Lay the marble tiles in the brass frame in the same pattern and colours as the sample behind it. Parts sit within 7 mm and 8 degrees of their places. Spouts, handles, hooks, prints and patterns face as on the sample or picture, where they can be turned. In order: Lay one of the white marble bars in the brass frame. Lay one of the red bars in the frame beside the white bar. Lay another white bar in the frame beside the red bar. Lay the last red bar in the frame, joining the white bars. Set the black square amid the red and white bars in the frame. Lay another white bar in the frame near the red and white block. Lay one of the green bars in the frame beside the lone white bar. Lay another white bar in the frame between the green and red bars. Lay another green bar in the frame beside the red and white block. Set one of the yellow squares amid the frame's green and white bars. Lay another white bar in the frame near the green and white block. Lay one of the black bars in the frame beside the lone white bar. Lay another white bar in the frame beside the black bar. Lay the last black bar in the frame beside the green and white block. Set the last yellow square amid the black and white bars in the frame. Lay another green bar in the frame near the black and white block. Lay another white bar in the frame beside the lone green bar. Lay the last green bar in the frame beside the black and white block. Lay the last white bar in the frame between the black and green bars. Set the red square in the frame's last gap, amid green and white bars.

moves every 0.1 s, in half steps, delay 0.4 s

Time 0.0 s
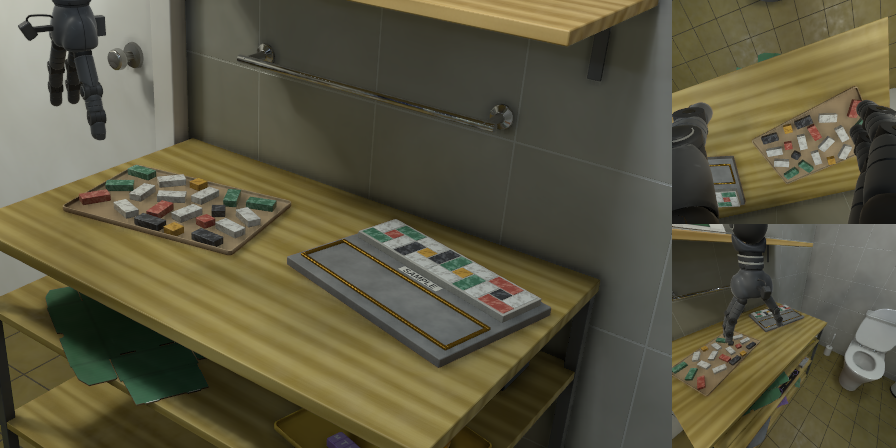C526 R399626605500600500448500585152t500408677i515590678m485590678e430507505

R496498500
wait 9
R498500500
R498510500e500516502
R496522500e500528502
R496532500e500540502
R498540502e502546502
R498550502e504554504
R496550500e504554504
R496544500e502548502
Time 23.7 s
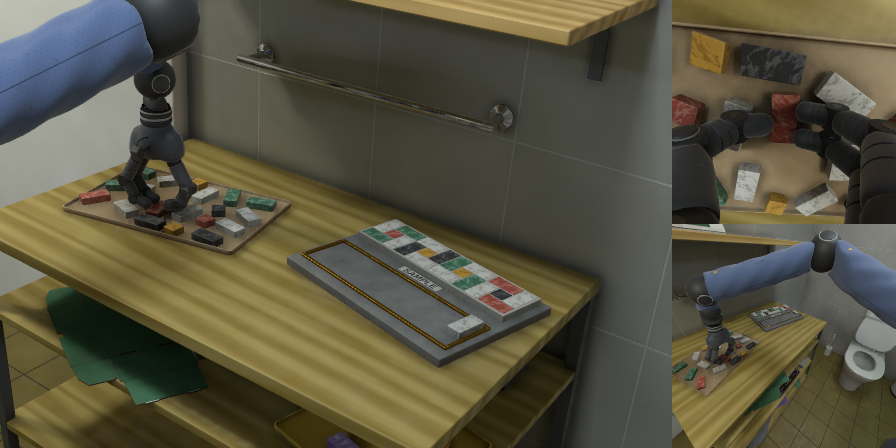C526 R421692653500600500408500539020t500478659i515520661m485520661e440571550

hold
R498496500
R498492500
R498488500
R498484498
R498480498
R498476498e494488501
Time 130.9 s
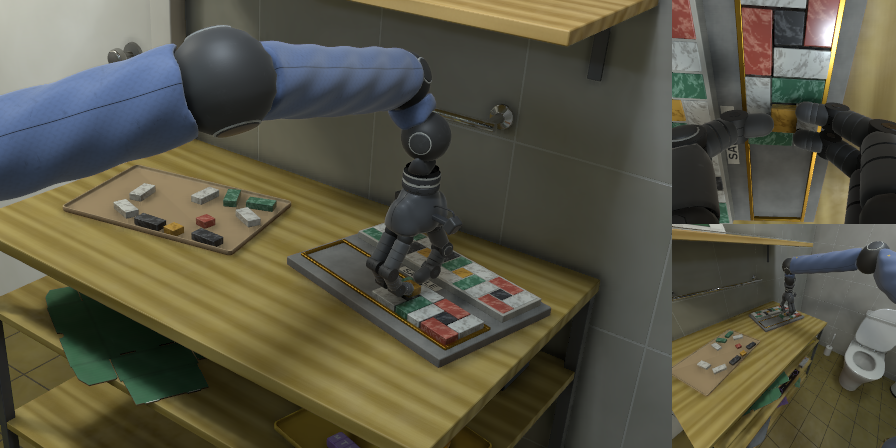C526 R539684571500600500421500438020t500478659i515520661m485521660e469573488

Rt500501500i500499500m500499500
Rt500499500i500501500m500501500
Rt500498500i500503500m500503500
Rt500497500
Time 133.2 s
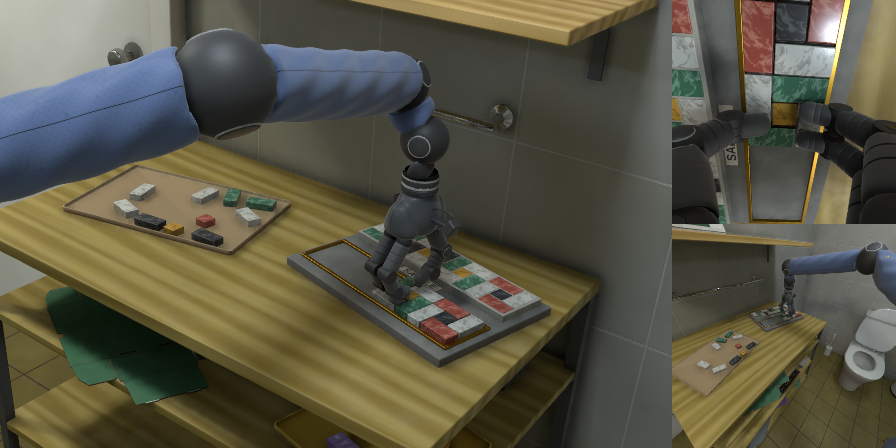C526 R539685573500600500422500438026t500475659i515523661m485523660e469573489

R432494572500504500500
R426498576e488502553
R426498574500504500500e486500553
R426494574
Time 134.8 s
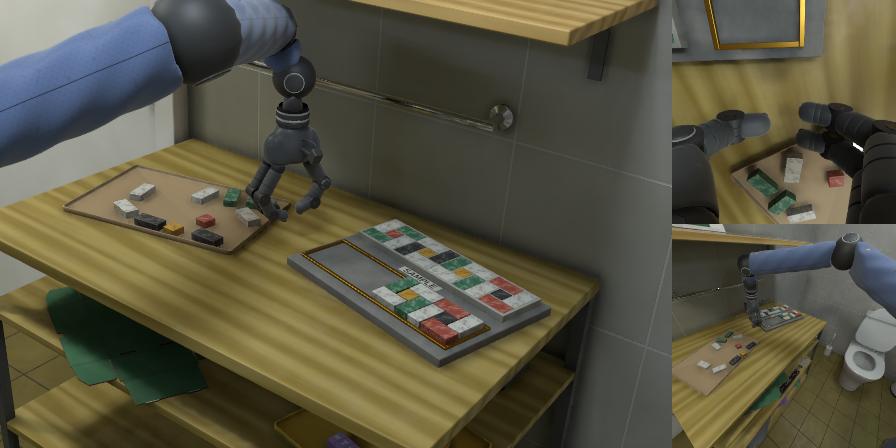C526 R484680629500600499416500446026t500475659i515523661m485523660e457570523

R461520537500502500500
R472516524
R483512513502502500500
R491504507
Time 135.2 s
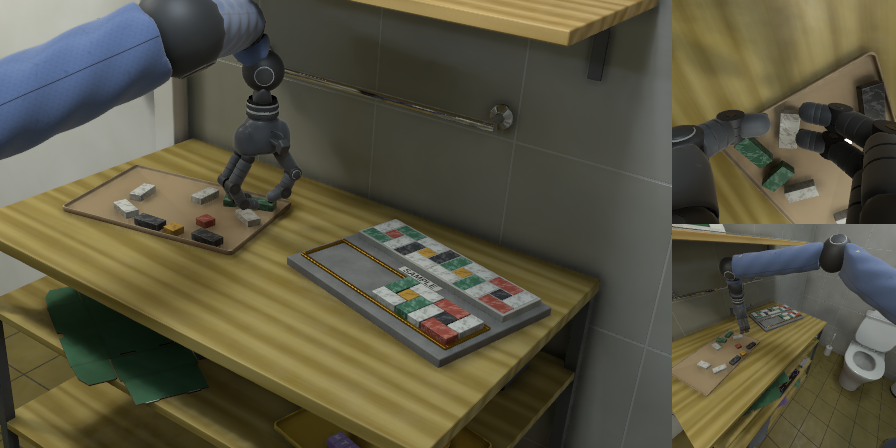C526 R471683644500600500415500448026t500475659i515523661m485523660e450572536

hold
hold
hold
R496506498
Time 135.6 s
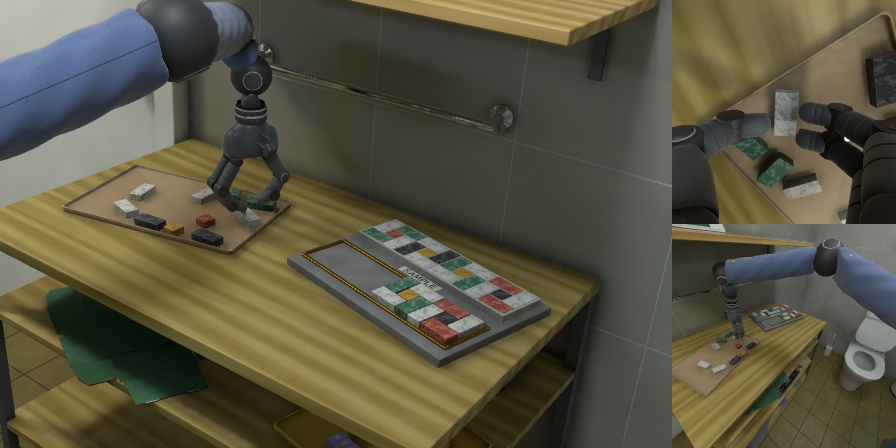C526 R466687649500600500414500449026t500475659i515523661m485523660e448575542

R494514499
R494516499
R496514498
R498510500
R498506500
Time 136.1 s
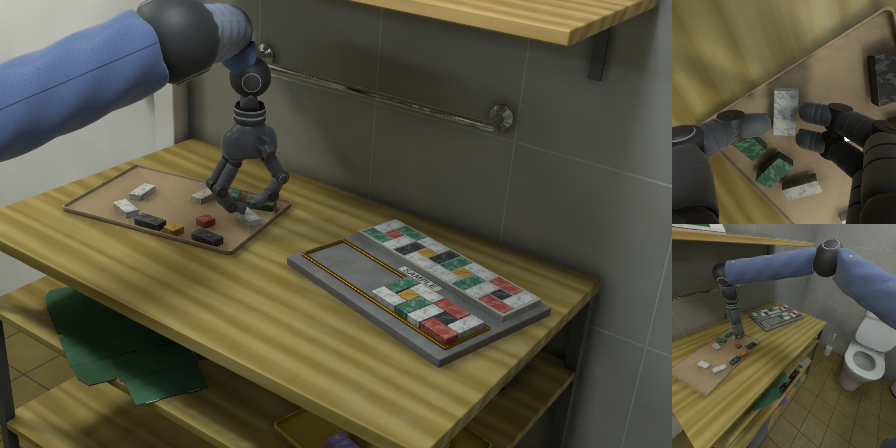C526 R466688649500600500414500449026t500475659i515523661m485523660e448576542

hold
hold
Rt500505500i500495500m500496500
Rt500506500m500495500
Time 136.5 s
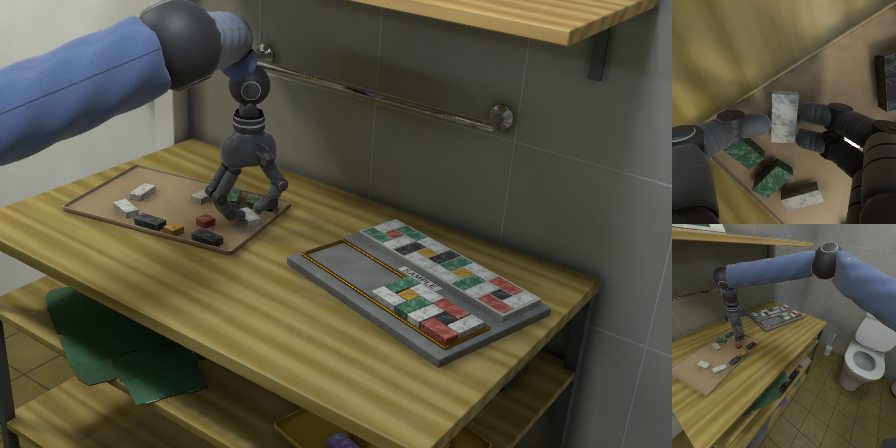C526 R465691649500600500414500449026t500475659i515523661m485523660e448578542

Ri500494500m500495500
Rt500499499i500499499m500498500
Rt500501498i500498498m500498499
Rt500503497i500497498m500497498
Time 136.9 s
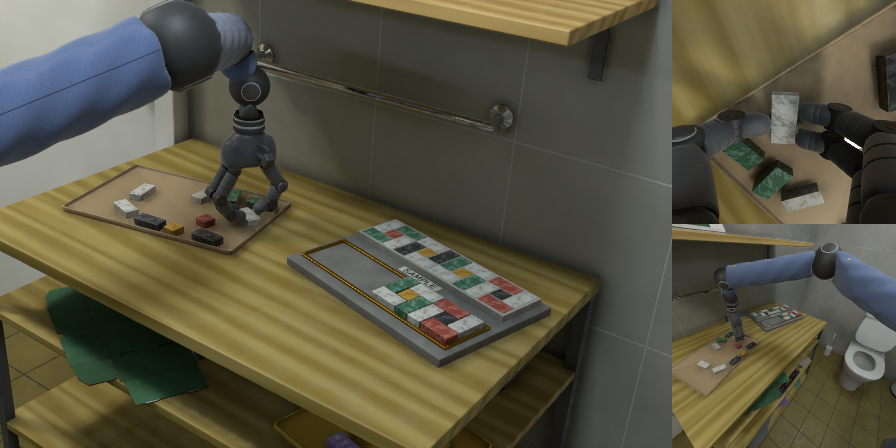C526 R465692649500600500414500449024t500476659i515523661m485523660e448578542

Rm500498499
Ri500497499
Rm500498499
hold
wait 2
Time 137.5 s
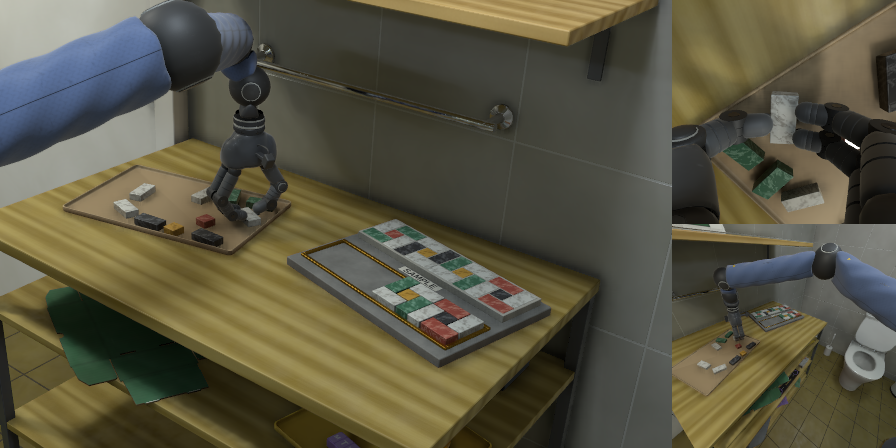C526 R465692649500600500414500449020t500477659i515520660m485520660e449579542

R496492498
R496488498
R498484500
R498480500
R498476498
R503474494
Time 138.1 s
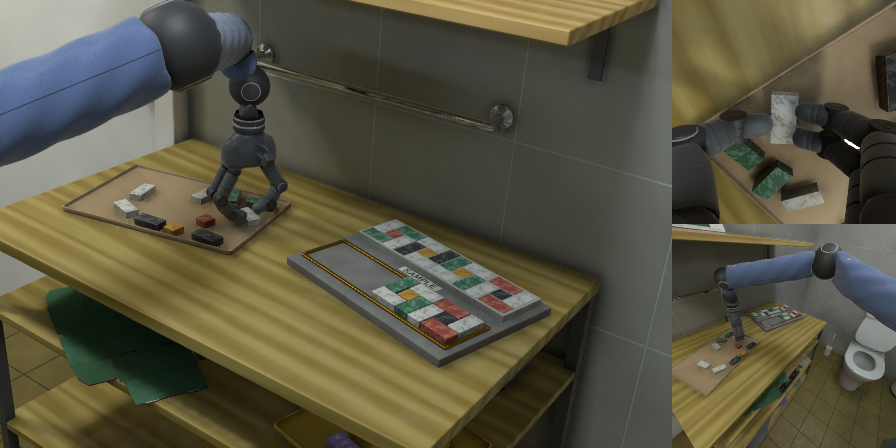C526 R465692649500600500414500449020t500478659i515520660m485520661e449578542

R513472487500498500500
R526472476
R539474465500498500500
R554478453500496500500e515490469
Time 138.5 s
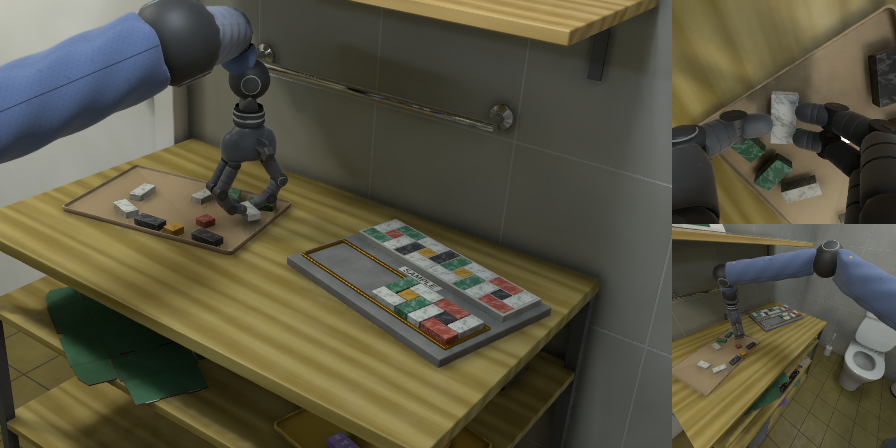C526 R465688649500600500414500449020t500478659i515520660m485520661e448576542

R566482444500496500500e517490464
R571486436500496500500
R575488434500496500500
R579492431498496500500
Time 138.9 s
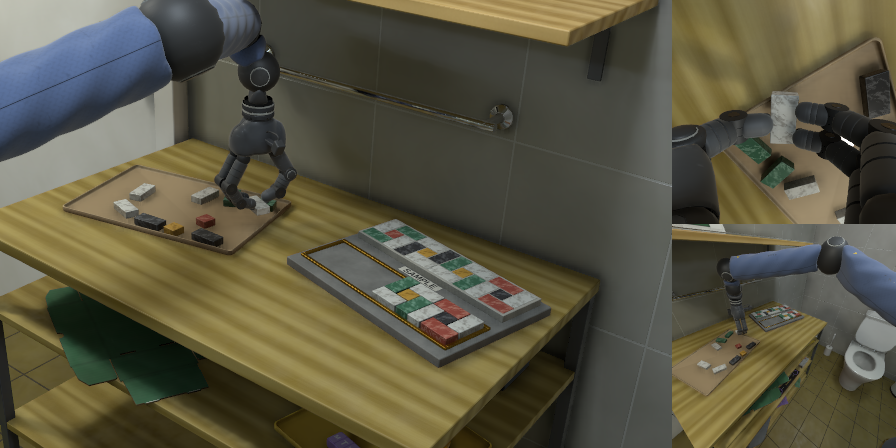C526 R471683644500600500415500448020t500478659i515520660m485520661e450573537

R579496433498496498500t500503499m500497498
R577498433500496498500
R577496431500496498500
R577496431500496500500e514504471
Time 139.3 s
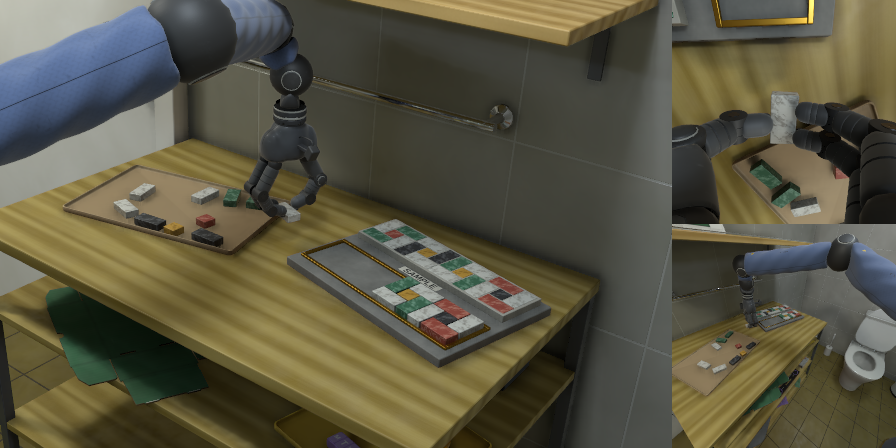C526 R487680631499600501416500445020t500478659i515520660m485520661e455571526

R575494434500496500500
R571494438500496498500
R565498442500496498500
R552502453498496498500
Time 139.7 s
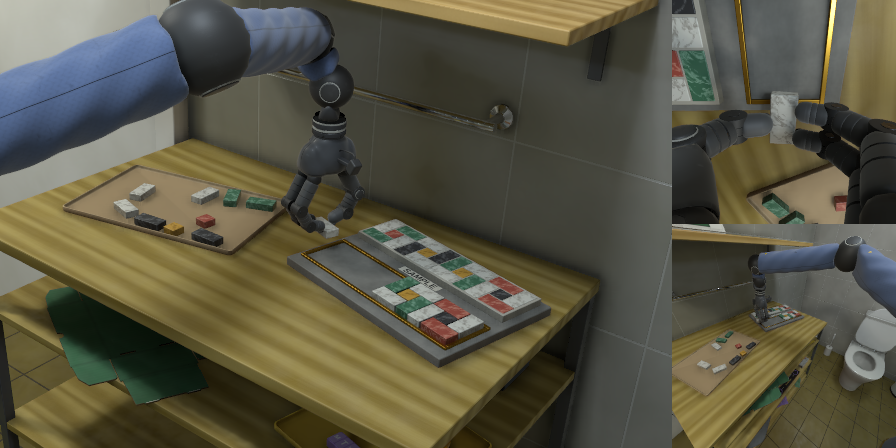C526 R505680616500600500418500443020t500477659i515520660m485520660e460571517

R539506465
R524508478500498498500
R513508485
R503504492
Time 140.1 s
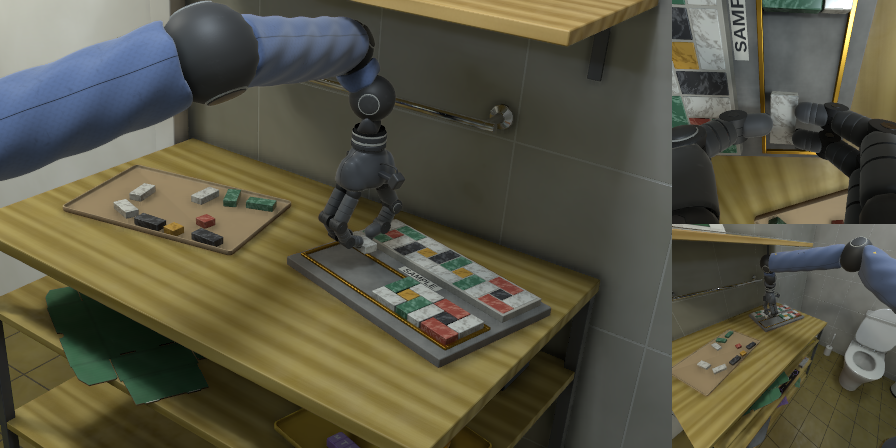C526 R521680603499600500420500440020t500477659i515520660m485520660e463572510

hold
hold
hold
R496504500
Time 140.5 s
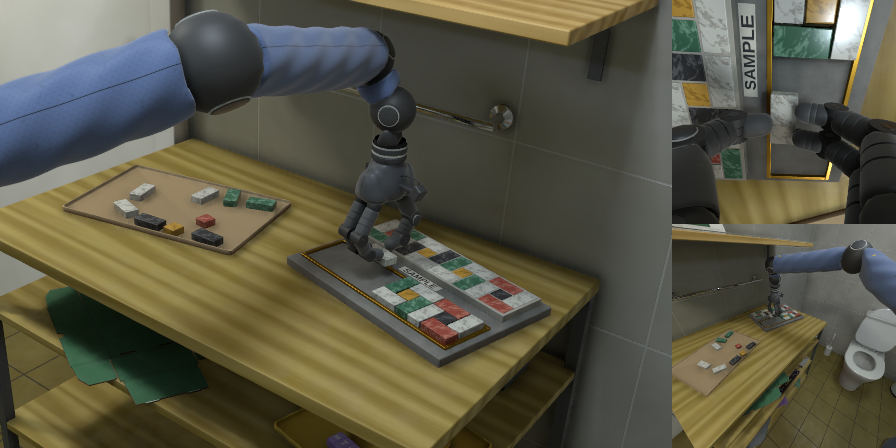C526 R528683597500600500421500439020t500477659i515520660m485520660e464573508

R496512500500498500500
R496518500
R498516500
R498512498
R496506498i500498499m500498499
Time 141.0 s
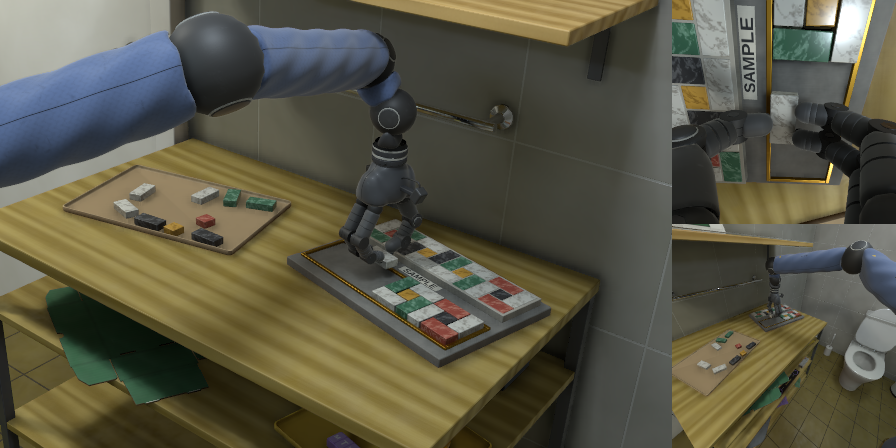C526 R528684597500600500421500439020t500477659i515520660m485520660e465574507

Rt500501500i500499500m500499500
Rt500499500i500501500m500501500
R498496500t500497500i500502500m500502500
Ri500503500m500503500
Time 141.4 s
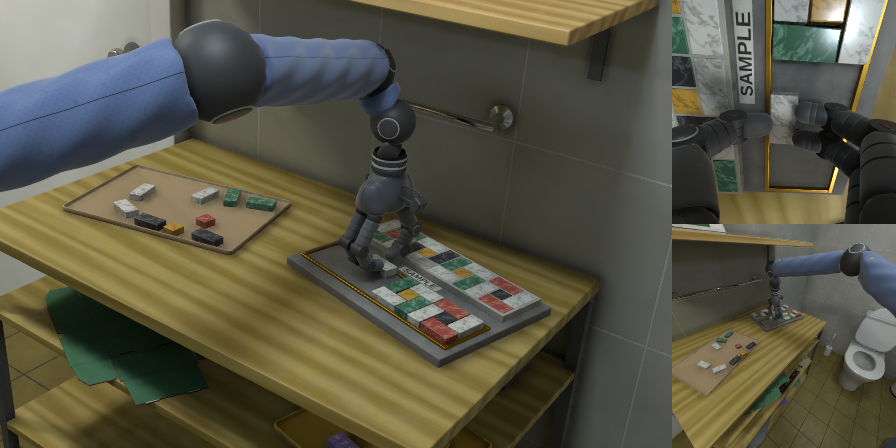C526 R528688597500600500422500438020t500477659i515520660m485520660e465576508

Ri500503500m500503500
hold
hold
Rt500501500
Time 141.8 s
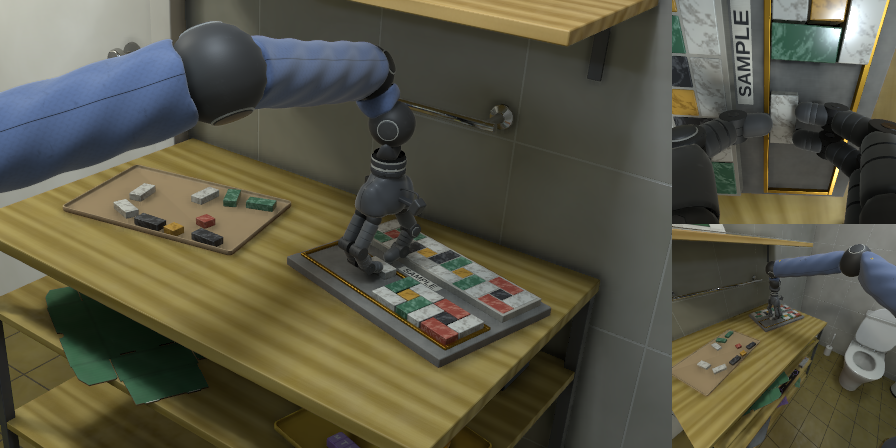C526 R528688597500600500422500438021t500476659i515520660m485520660e465576508

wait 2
R496488500
R494480501
R484472503500498500500
R473470508500496500500
R451468518500494500500
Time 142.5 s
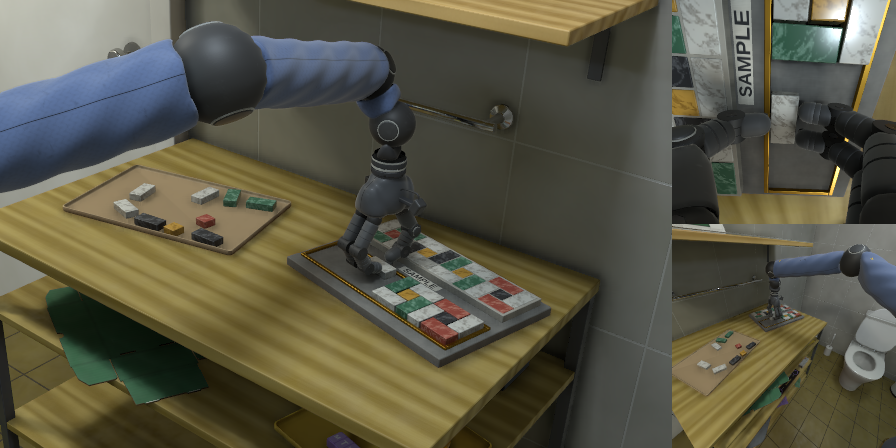C526 R528688597500600500422500438025t500475659i515523661m485523660e465577508

R430472526500492500500e492480505
R409480534500492500500e491478507
R397490539500490500500
R393494541500490500500
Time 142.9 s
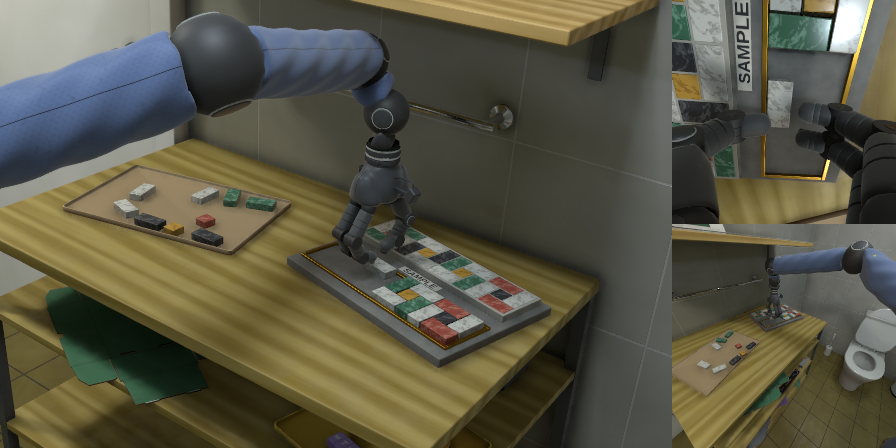C526 R524683598500600500423500436025t500475659i515523661m485523660e465574507

R391496541500490502500
R393496541500490502500
R393498541500490502500
R391498543500490502500e487496535
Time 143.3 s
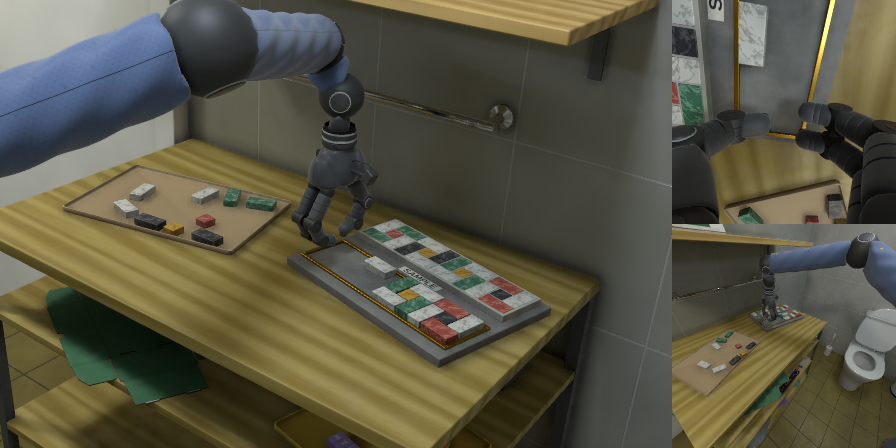C526 R505680606501600500427501431025t500475659i515523661m485523660e463568506

R391496541500490502500e483492540
R391494541500490500500
R393496541500490500500
R395498541500490502500
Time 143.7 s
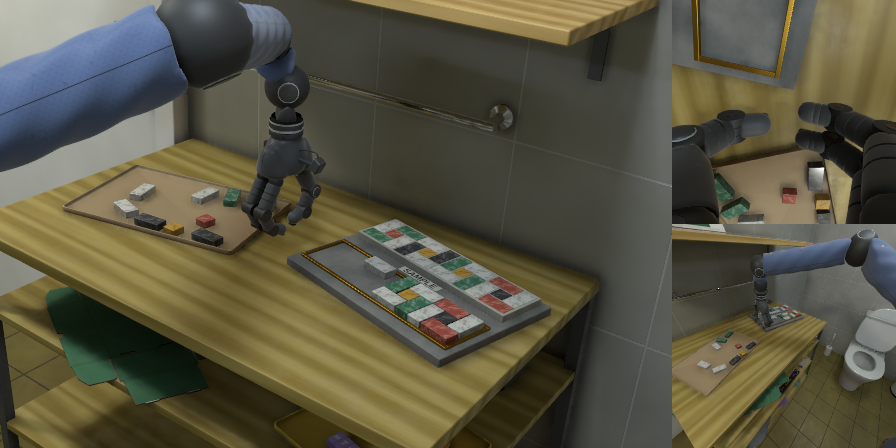C526 R482680615501600500433500426025t500475659i515523661m485523660e461566509

R393498539500490502500e478500548
R393496541500490502500e474498552
R391498541500490502500e474500552
R397508539500490502500
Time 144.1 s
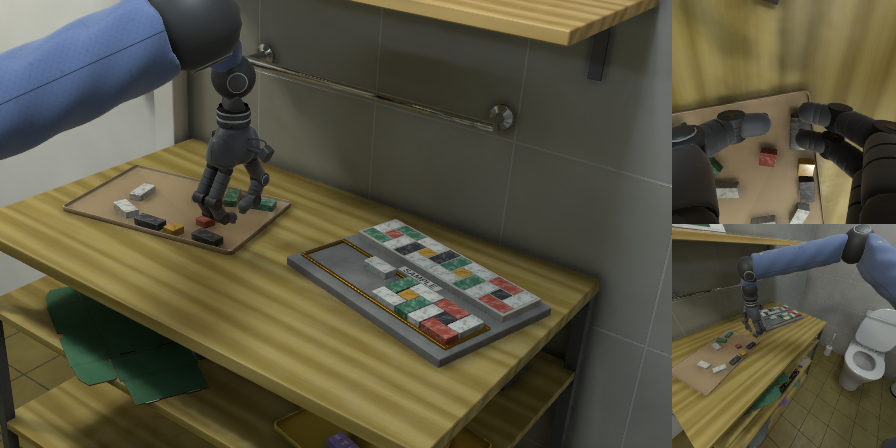C526 R461680623501600500438501422025t500475659i515523661m485523660e457563516

R409518534500492500500
R426524528500492500500
R442522523500492500500
R461516513500494502500
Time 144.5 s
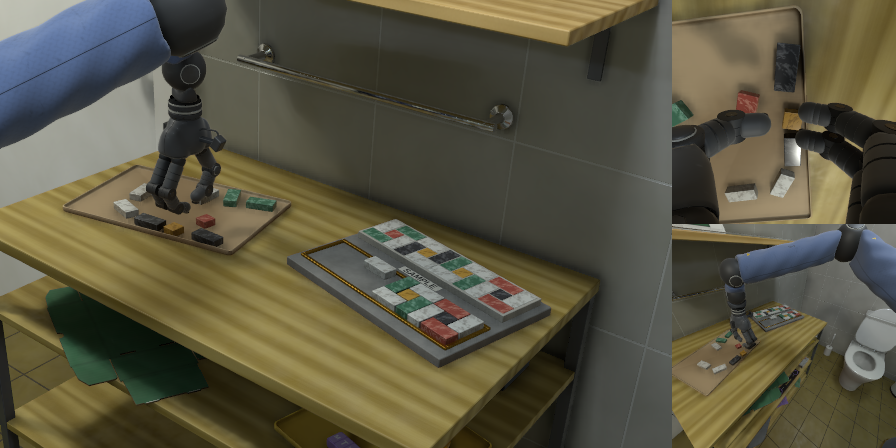C526 R435680633500600500445500417025t500475659i515523661m485523660e452562527

R477512508
R490506503
hold
hold
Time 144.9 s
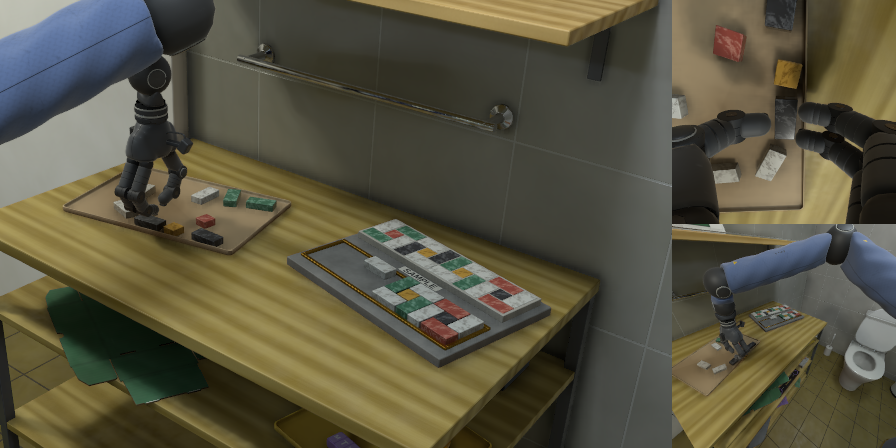C526 R421686638501600499450500414025t500475659i515523661m485523660e447565537

R496504498
R496512498502498500500
R496516500
R498516500
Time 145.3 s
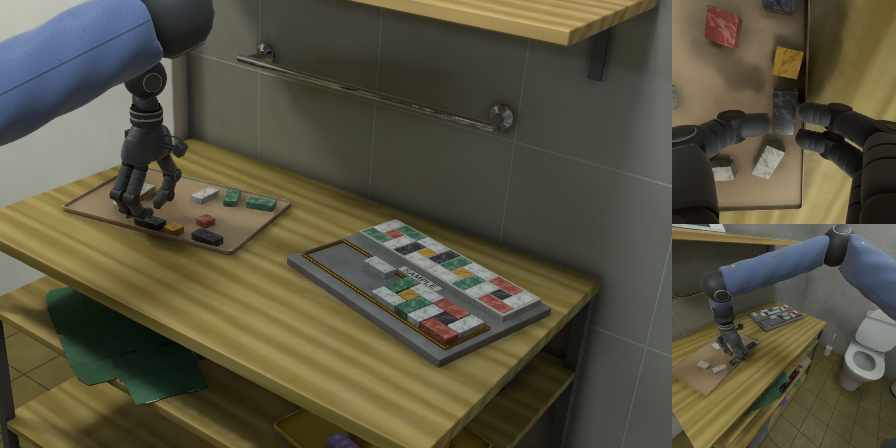C526 R419687639500600499450499413025t500475659i515523661m485523660e447566538

R496512500
R496506500
hold
R498498498t500505500i500495500m500496500
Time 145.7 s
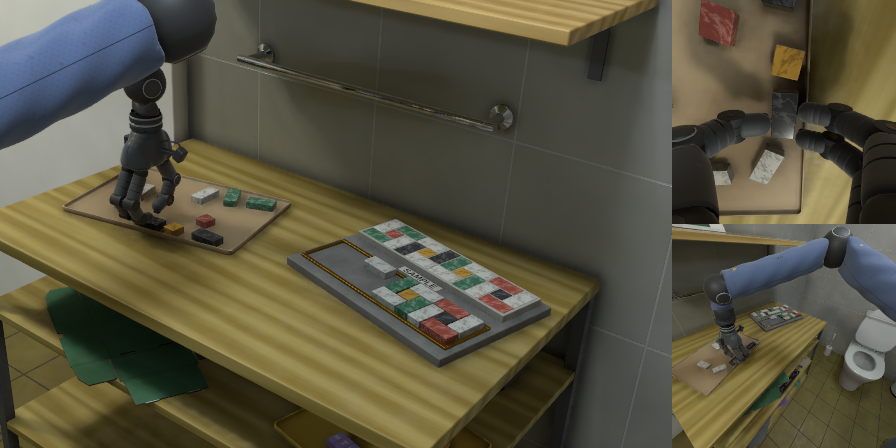C526 R419690639500600500451500413025t500475659i515523661m485523660e447568538

Ri500494500m500495500
R498498500m500495500
Rt500499499i500499499m500499500e493498509
Rt500501498i500498498m500498499
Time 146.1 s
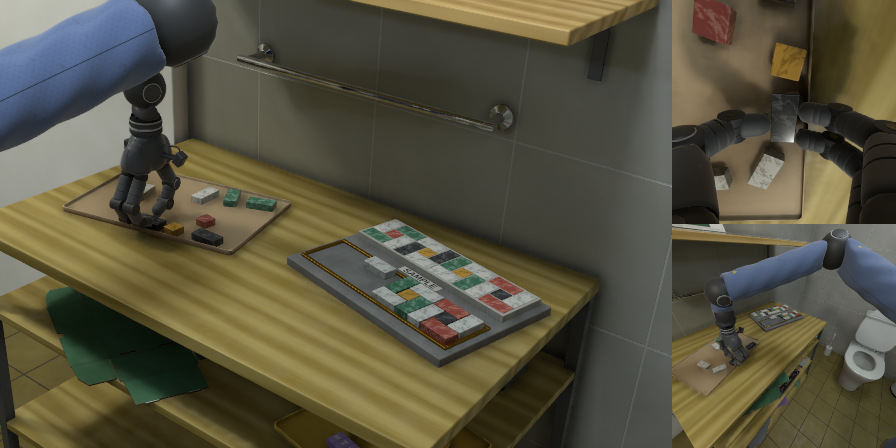C526 R419692639500600500451500413025t500475659i515523661m485523660e448569539

Rt500503497i500497498m500498498
hold
Rm500498499
hold
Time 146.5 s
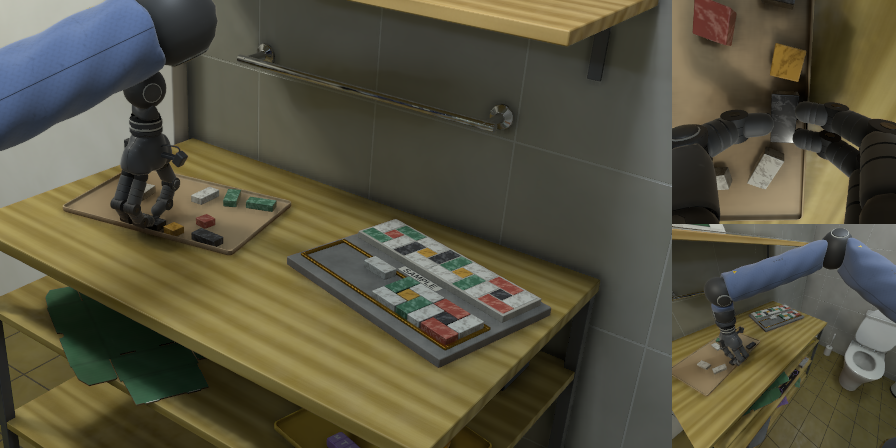C526 R419692639500600500451500413020t500478660i515520661m485520661e447569539

hold
R498496498
R498492500
R498488500
R496484500
R496480498
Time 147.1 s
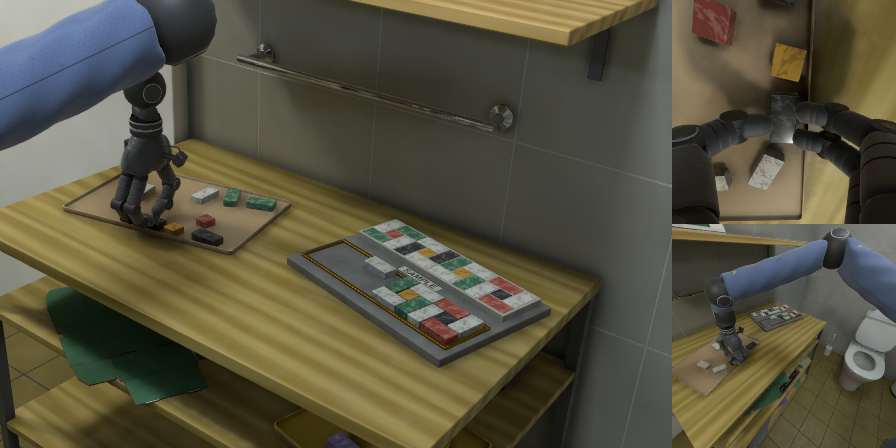C526 R419692639500600500451500413020t500478659i515520660m485520660e447569539

R498476498
R504474498498506498500
R512472495498512498500
R521474490500520500500
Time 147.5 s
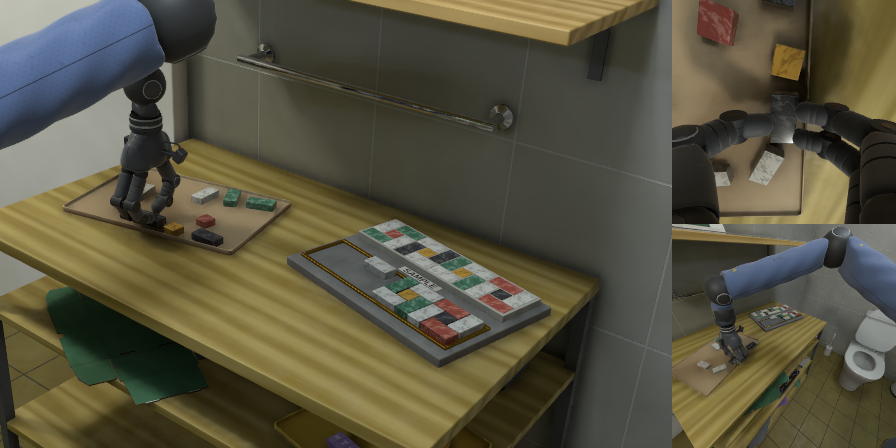C526 R419690639500600500451500413020t500478659i515520660m485520660e447568538

R533476483500526500500
R544478476500532500500e518500470
R554480471500536500500e521500464
R560486469500536500500
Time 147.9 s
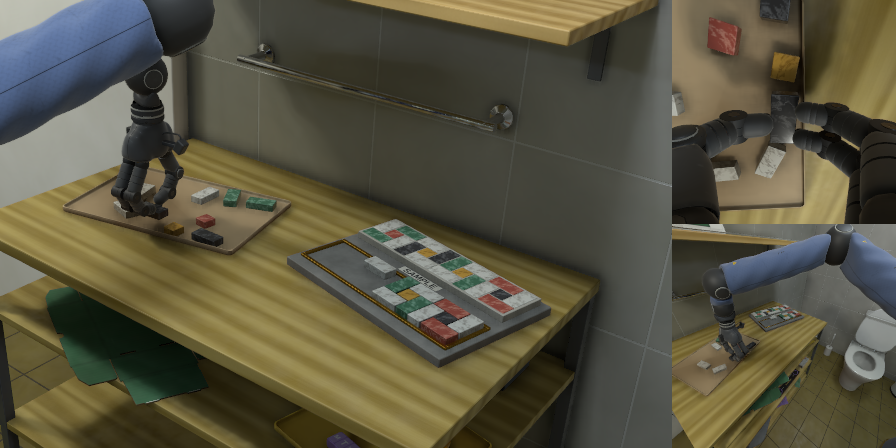C526 R421685638500600500446500416020t500478659i515520660m485520660e447565537

R564490469498536500500
R566494468498536500500e511490469
R566496468500536498500e507482469
R566494468500536498500e513496467
